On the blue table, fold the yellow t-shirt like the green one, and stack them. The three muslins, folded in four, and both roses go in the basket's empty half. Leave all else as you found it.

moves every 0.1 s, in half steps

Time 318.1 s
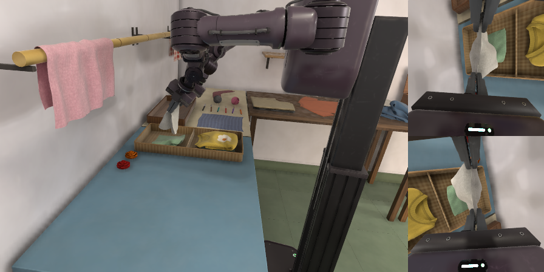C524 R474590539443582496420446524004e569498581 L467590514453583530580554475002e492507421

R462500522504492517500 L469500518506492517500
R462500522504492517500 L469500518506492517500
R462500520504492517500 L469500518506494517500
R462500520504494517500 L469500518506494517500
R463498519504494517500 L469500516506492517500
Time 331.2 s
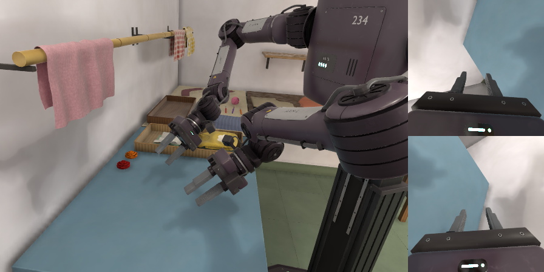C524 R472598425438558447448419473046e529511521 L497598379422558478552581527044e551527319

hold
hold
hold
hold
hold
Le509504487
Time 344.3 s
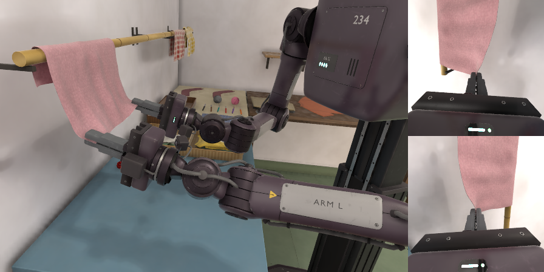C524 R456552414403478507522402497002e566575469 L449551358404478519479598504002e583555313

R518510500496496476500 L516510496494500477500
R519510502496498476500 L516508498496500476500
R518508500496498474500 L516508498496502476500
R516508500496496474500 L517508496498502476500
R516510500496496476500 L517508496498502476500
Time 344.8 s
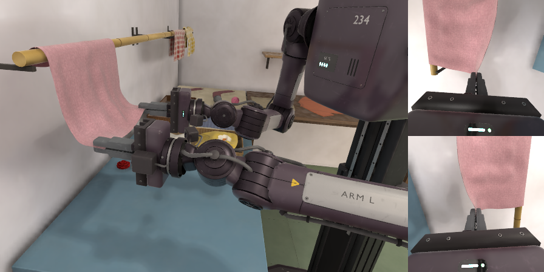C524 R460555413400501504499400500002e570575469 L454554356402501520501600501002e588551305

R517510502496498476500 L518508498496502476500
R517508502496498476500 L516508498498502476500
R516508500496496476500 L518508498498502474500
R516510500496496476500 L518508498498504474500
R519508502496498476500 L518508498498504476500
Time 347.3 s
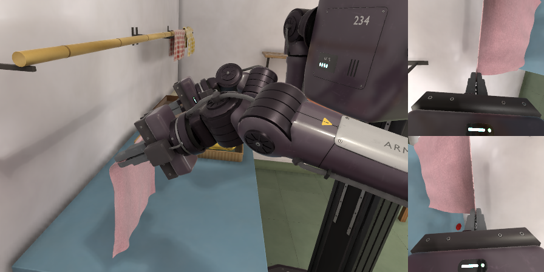C524 R470561412413549496451413505002e575575451 L464560354416549523549587495002e586539297

hold
hold
hold
hold
hold
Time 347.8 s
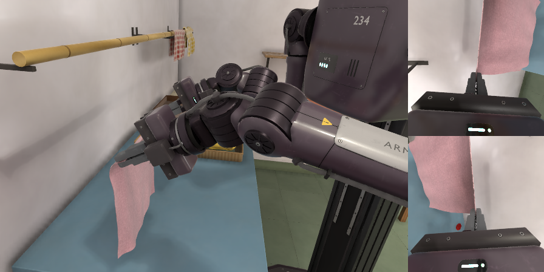C524 R470561412413549496451413505002e575575451 L464560354416549523549587495002e586539297

hold
hold
hold
hold
hold
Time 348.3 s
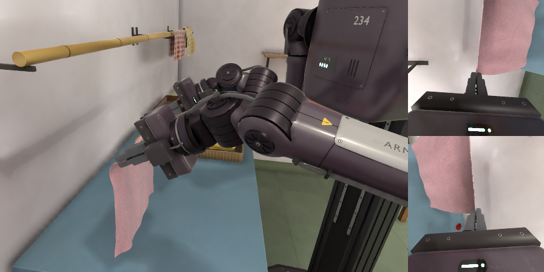C524 R470561412413549496451413505002e575575451 L464560354416549523549587495002e586539297

hold
hold
hold
hold
hold
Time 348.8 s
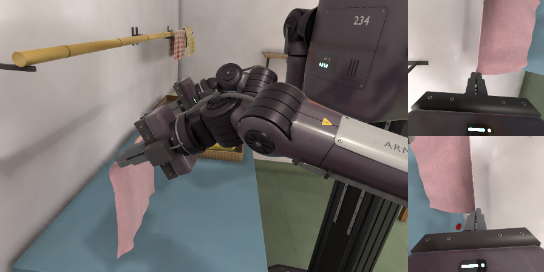C524 R470561412413549496451413505002e575575451 L464560354416549523549587495002e586539297

hold
hold
hold
hold
hold
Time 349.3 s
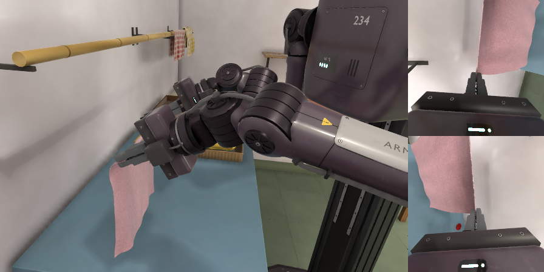C524 R470561412413549496451413505002e575575451 L464560354416549523549587495002e586539297

hold
hold
hold
hold
hold
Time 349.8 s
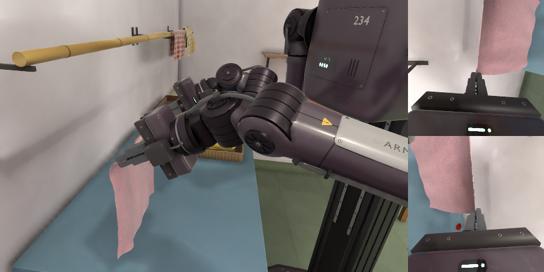C524 R470561412413549496451413505002e575575451 L464560354416549523549587495002e586539297

hold
hold
hold
hold
B498499497
B490495486
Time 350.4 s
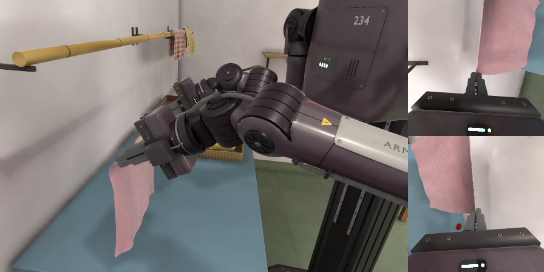C524 R470561413413549496451413505002e576575451 L464560354416549523549587494002e586539297

L503498503500500500500 B479489470
L507494511 B467484454
B459480442
B454479436
B454479438
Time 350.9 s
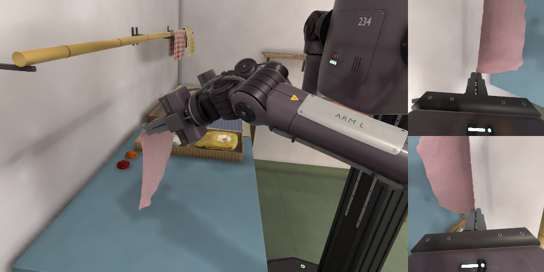C524 R488560452414549512453413514002e598575471 L471560395422549538547587486002e580539317

B460481444
B469485455
B480490471
B492496487
hold
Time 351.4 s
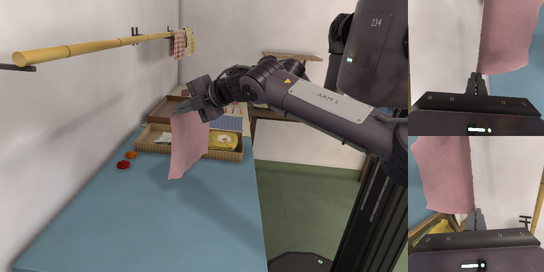C524 R508560479416549524456413521002e618575482 L483559426428549549545587479002e579539333

hold
hold
hold
hold
hold
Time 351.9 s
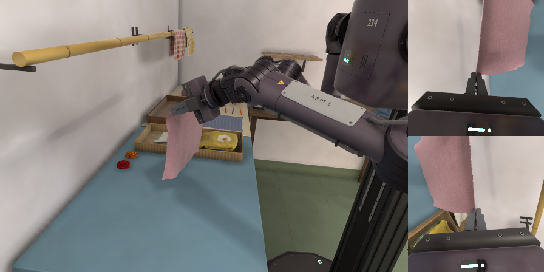C524 R506561480416549524455413521002e617575482 L481560426428549549545587479002e578539333

hold
hold
hold
hold
hold
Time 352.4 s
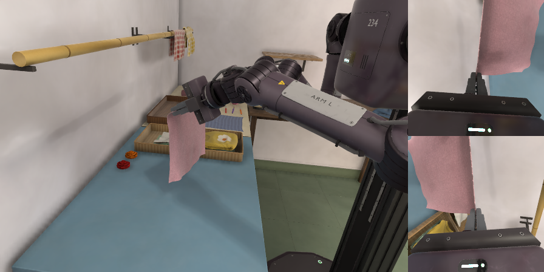C524 R506561479416549524455413521002e617575482 L481560426428549549545587479002e578539333

R505502505500496500500 L511502503500496500500
R505506505500494500500 L519504502500494500500
R507508504500490498500 L531508499500490498500
R509510504500486498500 L539510499500486498500
R512512505498486499500 L541512500498486499500
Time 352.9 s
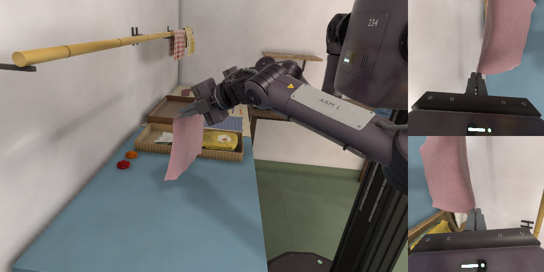C524 R507562480415550518453414517002e621576487 L487562425425550543547586483002e581541332

R514510505498486499500 L539510501498486499500
R512510505500484500500 L539510501500484498500
R509512504500484500500 L539512499500484498500
R509512504498484499500 L541512498500486498500
R512512505500484498500 L541512498500486498500
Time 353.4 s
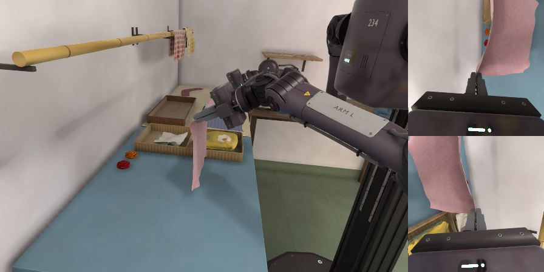C524 R510565481414551505450414511002e632575496 L498565424420551532551585489002e586543330

R512510505500486498500 L539512499500486498500
R511512503500486498500 L539512499500486498500
R509512504498484499500 L539512499498484499500
R509512504498484499500e533492467 L537512501498484499500
R511512503500484498500 L537512501500486500500
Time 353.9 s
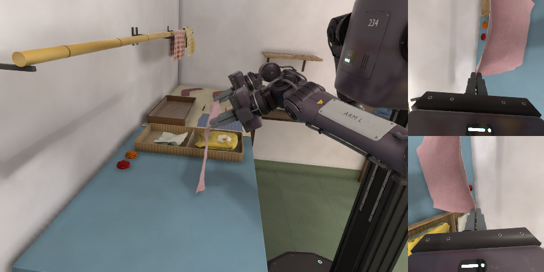C524 R513568481415553493447415504002e643573491 L509568424417553520553585496002e586542329

R512512505500484498500 L539512501500486500500
R509510504500486498500 L534512498500486498500
R507510502500488498500 L529510499499488496500
R505508503500490498500 L521510501500492498500
R505506503e498502507 L515506501500494498500
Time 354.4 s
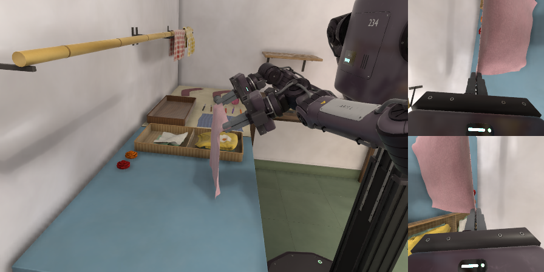C524 R516571482417554483446416498002e643572482 L518570423416553511554584502002e573530331

R501504504500496500500e500502516
R501500504e500502508
L500502502
hold
hold
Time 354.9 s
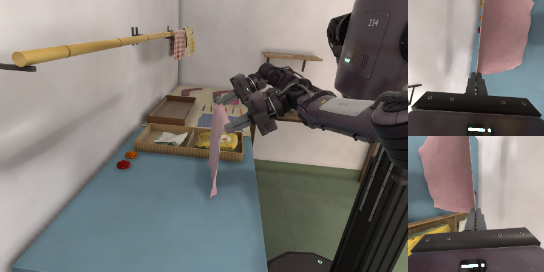C524 R516571482418554482446416497002e643572484 L519571423416554510555584502002e572529331

hold
hold
hold
hold
hold
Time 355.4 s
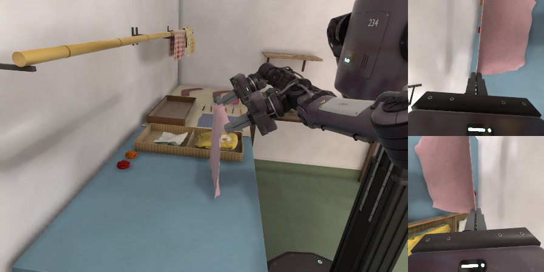C524 R516571482418554482446416497002e643572484 L518571423416554510555584502002e572529331

hold
hold
hold
hold
hold
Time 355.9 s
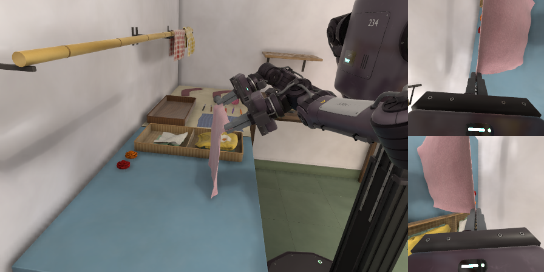C524 R516571482418554482446416497002e643572484 L518571423416554510555584502002e572529331

hold
hold
R503508503 L505508503
R507516504501500498500 L509516502
R505520505501500496500 L505520503500500498500
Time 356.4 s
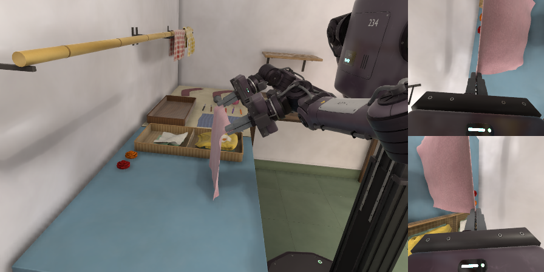C524 R517572482418554482445416497002e644572484 L519572423416554510554584502002e570526332

R497520505 L497520503501500496500
R480516503500500498500 L482516502501500496500
R467510500499500496500 L469510499499500496500
R463512501e461510501 L465512500499500496500
R466518502501500496500e468508504 L465518500501500496500
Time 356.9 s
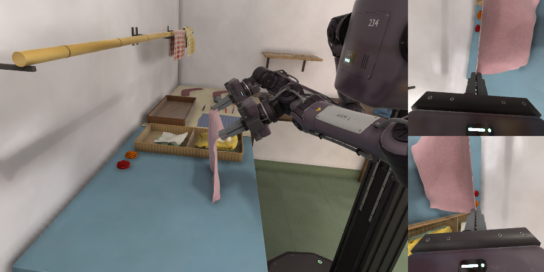C524 R511577481420557482443418497002e639574485 L514576423419557510558582502002e579539332

R470522503501500494500e471506507 L467522502501500496500
R472524503501500494500e471506509 L471524499501500496500
R472526503501500494500e471506509 L473524500501500496500
R472526503501500494500e471506509 L473526500501500494500
R472526503501500496500e474504510 L471528499499500494500
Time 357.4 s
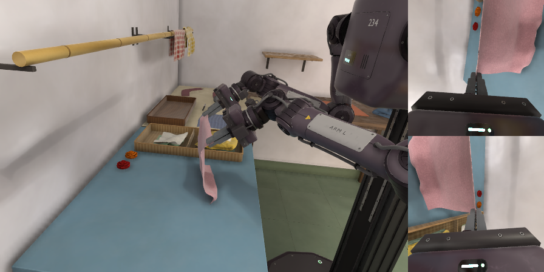C524 R503583481423561482438421497002e630575486 L505583422421561510561579503002e586549336

R472526503501500496500 L473528500501500494500
R472526503499502496500 L473526500501500496500
R474526502499502496500 L473526500499500496500
R474528502501500496500 L473528500499500496500
R474526502501500494500 L473528500501500496500
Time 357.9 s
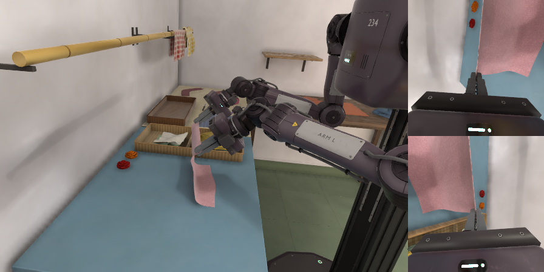C524 R495591481425564483435424497002e623576489 L498591422424564510565576503002e587554340

R474526502501500494500 L473526500501500496500
R474526502501500496500 L473526500501500494500
R474526502499500496500 L473526500
R474526502499500496500 L473526500499500496500
R471526501 L473524500499500496500
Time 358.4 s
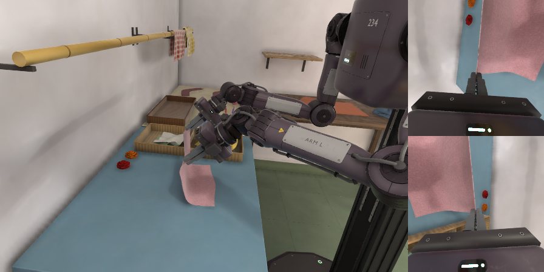C524 R487598480429568482432427497002e615575490 L490598421427568511568573503002e586557346

R471526501501500498500 L473524500
R474526502501500496500e471496501 L473524500500500498500
R474524502e472496496 L473524500499500496500
R473524500500500498500 L473524500501500496500
R473526500499500496500 L473526500
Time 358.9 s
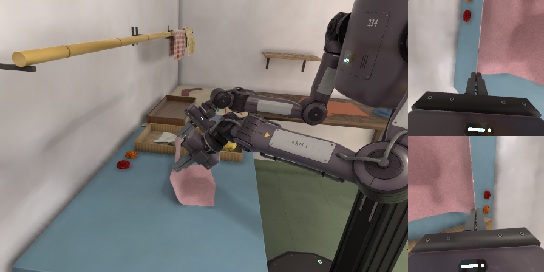C524 R479605480430570483430429497002e607574491 L482605421429570511571571503002e582558351

R474526502501500496500 L473524500500500498500
R474524502 L473524500499500496500
R473524500500500498500 L473524500
R473524500499502496500 L473524500501500498500
R474524502 L473524500501500496500
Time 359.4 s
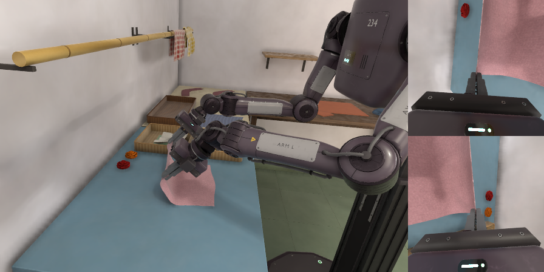C524 R471612480433572483427431497002e598572492 L474612421431572511572569503002e578557357

R476524502501500498500 L475524500
R478522501 L477520499500500498500
R482516502500500498500 L482516500
R488512503 L488512501500500498500
R492508502500500498500 L494508499
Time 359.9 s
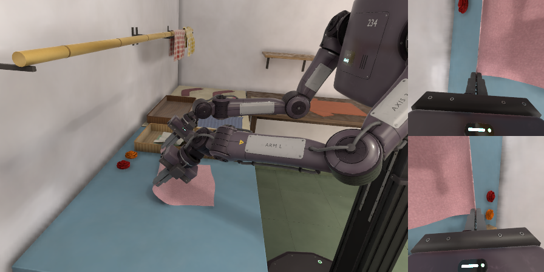C524 R465618479434573483426433497002e591569493 L468618420433573511574567503002e575557362

L496502501
hold
hold
hold
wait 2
R501500504 L500502502
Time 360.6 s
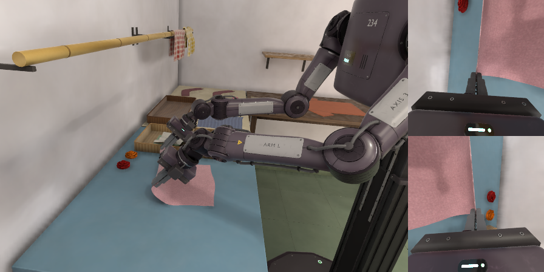C524 R464618479435574483426433496002e590569493 L467618420433573511574567503002e574556363

R501502506 L499504504
hold
R501500504
hold
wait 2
R507502502 L509502502
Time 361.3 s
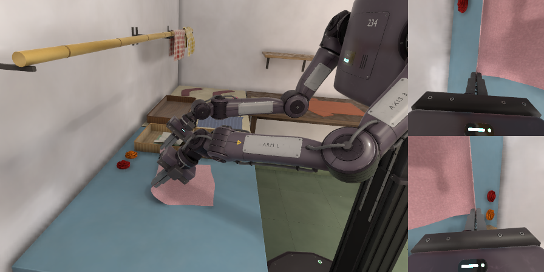C524 R464619480435574483426433496002e590569493 L467619421433573511574567503002e574556364

R515504503 L515504503
R523508503 L521508501
R528510504 L525508502
R530512503500502500500 L528510504
R530510503e529510493 L528512504
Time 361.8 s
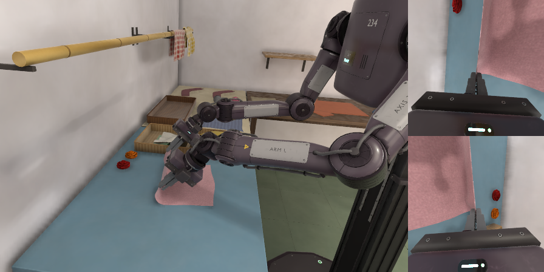C524 R471621480434574484426433497002e596571493 L473622421433574511574567503002e577558361

R530510503e529510491 L527510502500502500500
R530510503 L529510501
R530510503 L530510503
R532508505 L530508503
R532508505500502500500 L530506503
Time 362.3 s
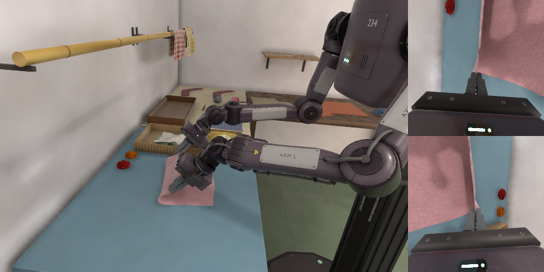C524 R479624481434574484426433497002e604574493 L481624421433574512574567503002e581560357

R532508503 L530506503
R530508503 L529506501
R530508503 L530508503500502500500
R530506503 L528508504
R532506505 L527508502
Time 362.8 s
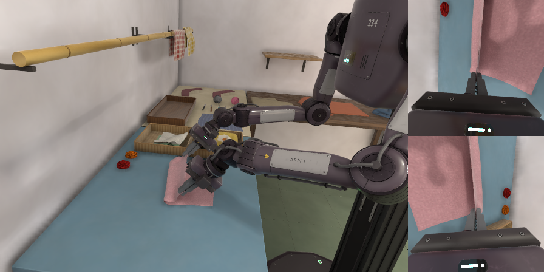C524 R487626481434574484426433498002e612575493 L488626422433573512574567502002e585561354

R530510505500502500500 L530508503
R530510503 L530508503
R530510503e529502493 L527510502498502500500
R528512504500500502500 L527512502499502502500
R528510504 L527510502
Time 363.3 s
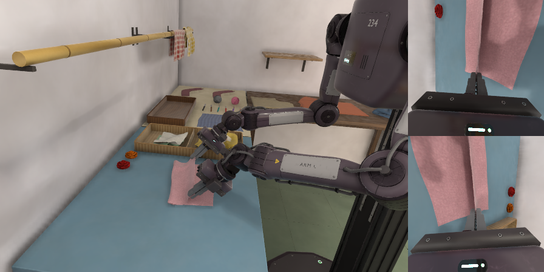C524 R495629481433573485426432498002e620576493 L496629422433573513573568501002e588561351

R530512503 L528510504
R528512504499502502500 L528512504
R528512504 L527512502500500502500
R530512503 L527512502
R528512504500500502500 L527510502500500502500
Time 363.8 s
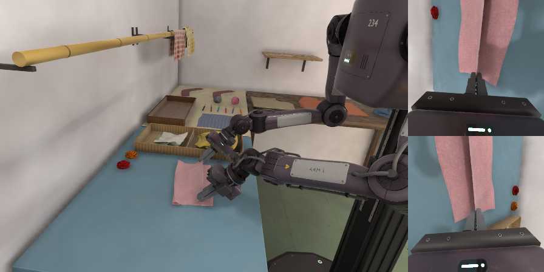C524 R503632482432572485427431499002e628576493 L503632422432572513573569501002e592562349

R524512505 L523510503
R519510504 L519510502
R513506503 L515508503498500500500
R509506502500500500500 L511506502
hold
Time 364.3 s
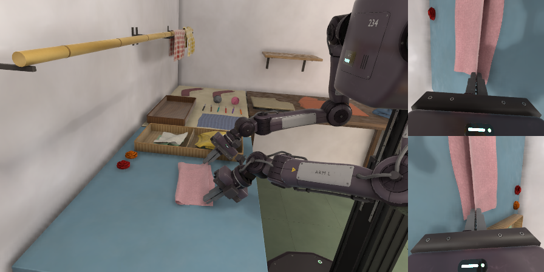C524 R507634482431571485428431499002e632575494 L508634423431571513572569501002e593562348

R502502501 L500502502500500500500
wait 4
R499502502
L498500500
hold
hold
hold
R501502504 L502502500
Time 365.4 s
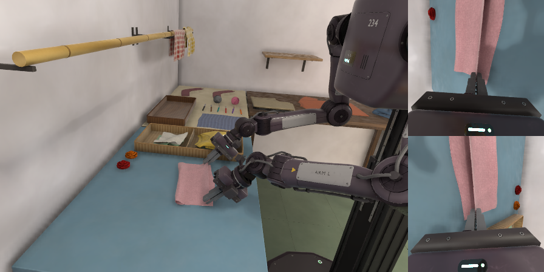C524 R507634482432571485428431499002e632575494 L507634423431571513572570501002e593562348

R503502505500500500510 L504502499500500500510
R501500506500500500507 L502500500500500500507
R497496505500500500513 L498496500500500500513
R495496503 L496494499
R496496499500500500512e498500490 L497496503500500500509
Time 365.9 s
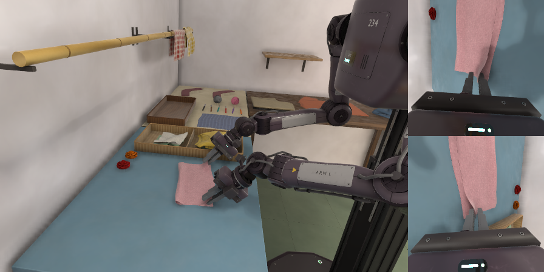C524 R507633482431571485428431499007e632575494 L507633422431571513572570501012e593562347

R496496501 L495496503
R497496503500500500516 L497496503500500500516
R507496502500500498500 L507496502500500498500
R519496502 L519496504499500496500
R527496502499500496500 L528494504499500496500
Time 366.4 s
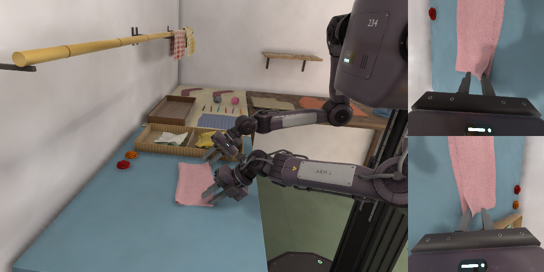C524 R508632483432572485427431499023e634575493 L509632422432572513573569501024e594562346

R532496503499500494504 L530494503501500496504
R525490502500500492500 L525490502500500492500
R518484500500500490500 L519484502500500490500
R512478499501500487500 L512478499499500488500
R510476500501500485503 L510476498501500485503
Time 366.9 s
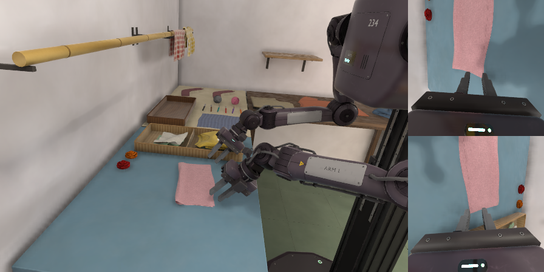C524 R515628482438577485422438499027e637574493 L515628422438577513578563501028e597561344

R510474500501500485500 L510474500501500485500
R510474500499500486500 L510474500499500486500
R508478500499500488500 L511476502499500486500
R506482501500500490500 L508480500501500487500
R504486501500500492500 L504488499500500492500
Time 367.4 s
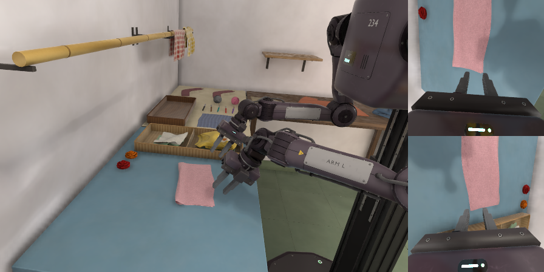C524 R517621482448584485415447499030e635575490 L518621422448585513585552501031e601564346

R504490501501500494500 L502492500499500496500
L500494502500500498500
hold
L500502502
hold
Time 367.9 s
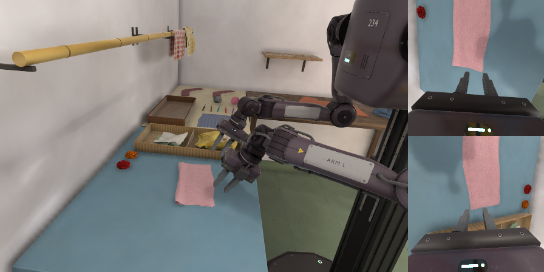C524 R518620482450586486414450499030e634575490 L518620422450586513586550501031e602565347

R500500500500500498503 L500502500500500500503
R506502490497506497500 L502500500498506499500
R512502481497512497504 L503500497495512497504
R519502469498518492500 L505502495494518493500
R527502460495524489500 L506504492492522492500
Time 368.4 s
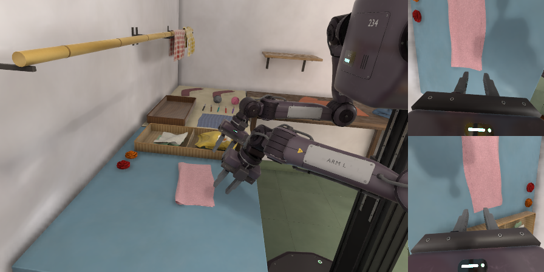C524 R520620477453587488412453507034e636575493 L519620420453587515587548492035e603565348

R530504456495526489500e501498539 L508504492490524492500
R530504454495528489504 L508502492490526492504
R530502454495528489500 L506502490490526492500
R530504454495526489500 L506504490492526492500
R530504454495526489500 L508504490492526492500
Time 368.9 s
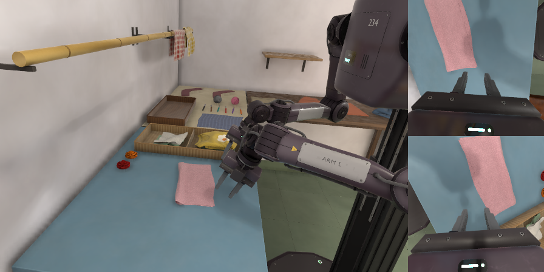C524 R529621464460592496413463532038e632574504 L521621417464592517586540467039e601566350

R530504454495526489504 L508502490490524492504
R530502454495526489500 L506502490490524492500
R530504456495526489500 L508502490490524492500
R530504456495526489500 L508502490490526492500
R530502454495526489504 L508502490490526492504
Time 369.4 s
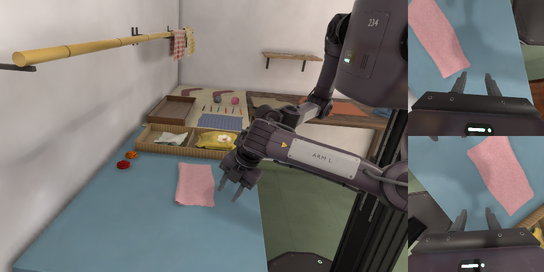C524 R538621450469595501421474555042e620574509 L523621414474595516577530444043e596565352

R529502452495528489500 L507502488490526492500
R529502452495528489500 L508502490492524492500e467482492
R531502451493526487500 L508502490492524492500e461474485
R530502456493524489500 L507502488490524492500e463472484
R518500473496514493500
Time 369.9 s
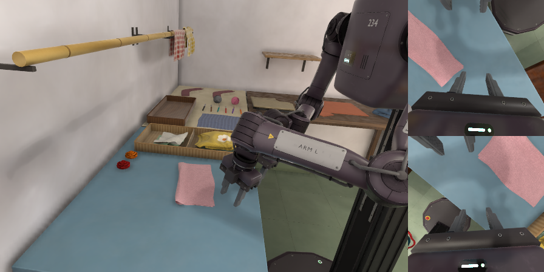C524 R546622437479598502435485575046e609574504 L525622410485598512563519425047e587560350

Re499500496 L502500500498504499503
hold
Re507500504
R507500488500506498504 L502500500498506499503e494492493
R521502468496518493500e495500479 L504500493495516495500e479480489
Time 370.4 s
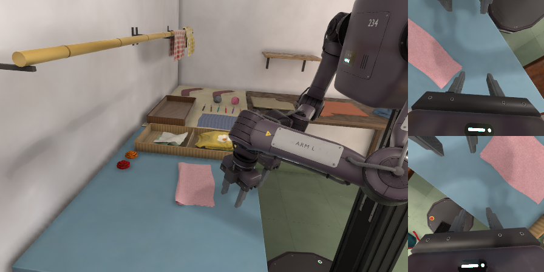C524 R547622435482598503438486577046e610574503 L526622410486598511560517422051e585559350

R523502466496518493500e498502476 L504500491494516493500
R513502485e503502489 L503500495497508497500
Re507502496
R501500504
R503498497498502499500e509502494 L500500502498502500500e496492493
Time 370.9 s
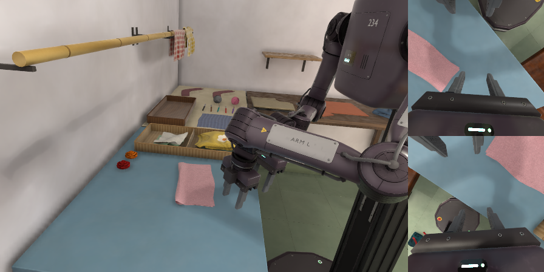C524 R550622430485599503444489582050e611575501 L527622409490599509555513417051e583557349

R513500478497512495500e507502480 L503502497495512497500e480476484
R526502461496522491504 L506502490492520494504e465462482
R529502452495526489500 L507500486492524492500e461458485
R529500452495526489505 L507500486490526492505e464458488
R529500458496524491500 L508500490492522494500e471464493
